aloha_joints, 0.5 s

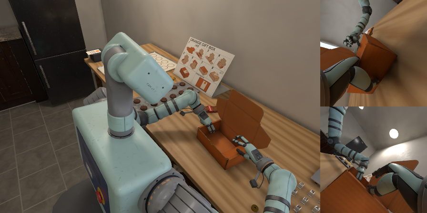R joints 32 35 -21 88 139 -64 -60, 496 -87 89, 16 75 -64, 11 63 77, 35, tips 12 32 103, 17 79 107, 3 81 105. L joints 38 20 -10 84 97 -96 -49, 535 106 20, 32 -20 -93, 11 98 -17, 3, tips 11 -34 101, 17 -50 103, 4 -51 105. Torso joints 260. Base. Camera -104 -369 757, 45 66 -61, 82 -57 0
[0.667, 0.354, -0.172, 1.468, 1.688, -1.680, -0.852, 0.04, 0.011, -0.034, 0.101, 0.017, -0.050, 0.103, 0.004, -0.051, 0.105, 0.556, 0.617, -0.371, 1.531, 2.427, -1.114, -1.050, 0.43, 0.012, 0.032, 0.103, 0.017, 0.079, 0.107, 0.003, 0.081, 0.105, 0.260, 0.000, 0.000, 0.000]

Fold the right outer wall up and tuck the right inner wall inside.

[0.660, 0.341, -0.166, 1.446, 1.669, -1.664, -0.894, 0.01, 0.016, -0.055, 0.091, 0.017, -0.039, 0.099, 0.004, -0.042, 0.101, 0.579, 0.633, -0.430, 1.505, 2.331, -1.101, -1.025, 0.47, 0.013, 0.030, 0.104, 0.017, 0.087, 0.105, 0.003, 0.071, 0.105, 0.258, 0.000, 0.000, 0.000]
